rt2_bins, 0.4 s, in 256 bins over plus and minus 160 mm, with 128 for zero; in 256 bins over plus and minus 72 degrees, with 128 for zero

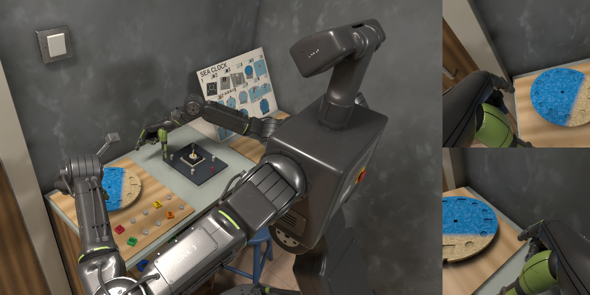R 575 39 84, -10 39 -91, 93 36 5, 63, tips 16 -6 125, 15 99 126, 6 44 74, -10 40 66, -21 39 59. L 477 338 187, 7 -36 -93, -99 -16 -1, 63, tips 15 6 124, 16 -99 125, 6 -44 74, -10 -40 66, -21 -39 60. Base. Camera -164 679 864, 45 -65 -61, -77 -63 9

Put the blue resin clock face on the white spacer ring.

0 151 176 116 143 139 120 86 128 128 128 128 128 128 128 128 128 128 128 128 128 128 128 171 114 69 109 127 136 88 128 128 128 128 128 128 128 128 128 128 128 128 128 128 128 128 128 128
